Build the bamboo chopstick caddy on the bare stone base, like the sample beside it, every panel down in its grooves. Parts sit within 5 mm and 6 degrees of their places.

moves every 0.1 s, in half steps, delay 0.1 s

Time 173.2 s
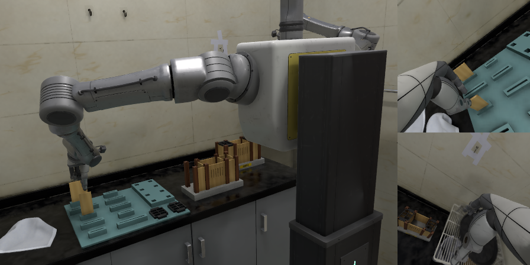C514 R592525667500600500461500592104t509490633i525612635m507613635r489613631e669500594 L380620545500600500551500414005t516465634i517434635m507453580r489457571e414523450

L499544497t500496500i500505500
L499542497
L501526496t501496500i501505500
Lt501496500i501505500
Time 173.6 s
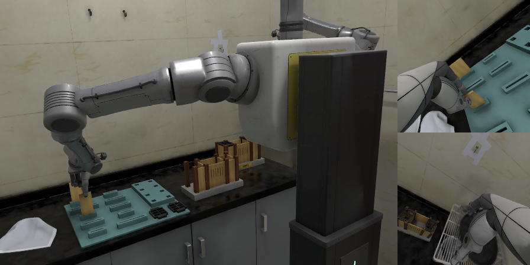C514 R592525667500600500461500592104t509490633i525612635m507613635r489613631e669500594 L380628545501600499551499414000t517462634i517438636m507453580r489457571e414530452

L503498499i501505500
Lt500496500i500505500
Lt501495498i501506497
Lt502484494i503516493m500500497r500499497
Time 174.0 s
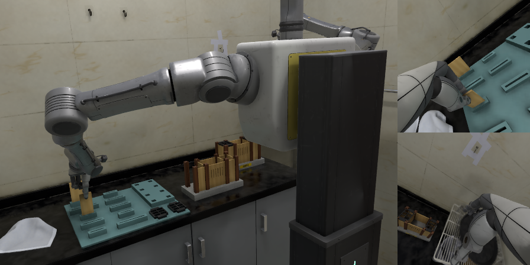C514 R592525667500600500461500592104t509490633i525612635m507613635r489613631e669500594 L380629545500600499551499414000t517459635i518442636m507453580r489457571e414531452

Lt503474488i505525487r500500497
Lt503474488i505526487m500500496r500500497
L499498497t503474488m500500497r500500497
L499496497t502475489i505526487m500500497r500500497
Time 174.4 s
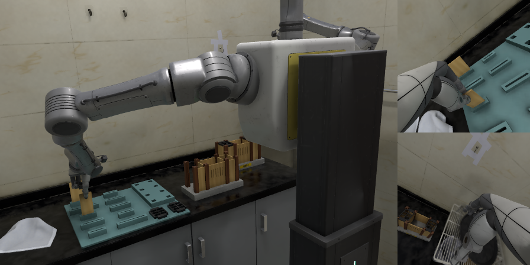C514 R592525667500600500461500592104t509490633i525612635m507613635r489613631e669500594 L380630545500600499551499414000t517457634i518443635m507453577r489457568e415531452

Lt502475489m500500497r500500497
Lt502475489m500500497r500499497
Lt503475489m500500497r500499497
Lt503475489m500500497r500499497
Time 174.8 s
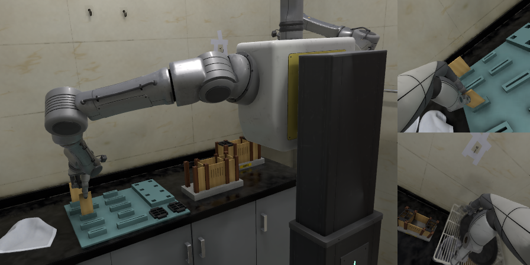C514 R592525667500600500461500592104t509490633i525612635m507613635r489613631e669500594 L379629545500600499551499414000t517457634i518443635m507453573r489456564e414531452

L501486498t503475489m500500497r500499498
L503464497t503475489m500499497r500499498
L515446505t503475489r500498499
L536442517t503475489
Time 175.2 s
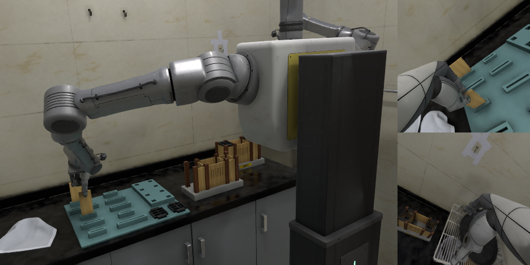C514 R592525667500600500461500592104t509490633i525612635m507613635r489613631e669500594 L379626545500600499551499414000t517457634i518443635m507452569r489455561e414528451

L565448533t503475489e497476508
L591454549502500501500t503475489e499488516
L609458557t503475489
L612458560502502501500t503475489
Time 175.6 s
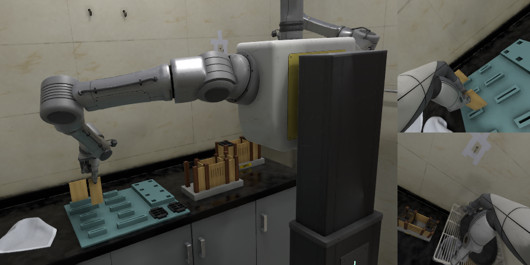C514 R592525667500600500461500592104t509490633i525612635m507613635r489613631e669500594 L395614553500600500552501414000t517457634i518443635m507451568r489453560e413523453

L612460560502502501500t503475489
L613460558502500501500t503475489e502512560
L613458558502500501500t503475489e504510567
L612458560502500501500t503475489e508514575
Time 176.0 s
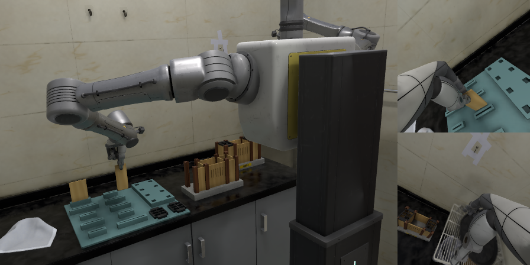C514 R592525667500600500461500592104t509490633i525612635m507613635r489613631e669500594 L419606567499600502551502414000t517457634i518443635m507451568r489453560e414525463

L612460560t503475489e511516578
L613460558502500501500t503475489e517516586
L611460558t503475489e521512592
L611458558502502501500t503475489e527506598
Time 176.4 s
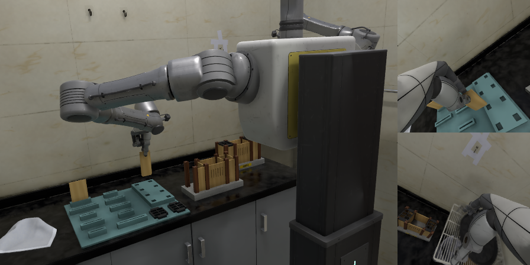C514 R592525667500600500461500592104t509490633i525612635m507613635r489613631e669500594 L439598578498600503552504414000t517457634i518443635m507451568r489453560e416528476

L611462558502502501500t503475489e535508601
L615464559504500501500t503475489e545510607
L613472558t503475489e552512605
L607478556t503475489e558512601
